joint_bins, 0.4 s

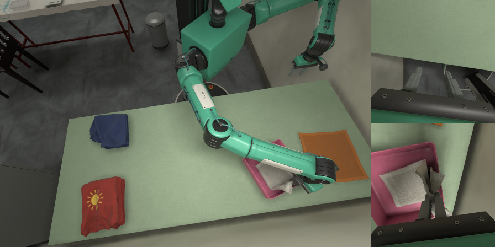R joints 101 29 -104 56 -82 83 -44, 791 -296 130, 10 -4 -99, 93 -34 11, 8. L joints 117 50 -109 120 106 -84 28, 485 213 164, 0 0 -100, -62 -79 0, 49. Torso joints 479. Base. Camera 526 -647 947, -33 25 -91, 71 70 -6

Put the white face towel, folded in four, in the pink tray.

135 146 120 178 115 113 156 9 128 128 128 128 128 128 128 113 129 128 128 128
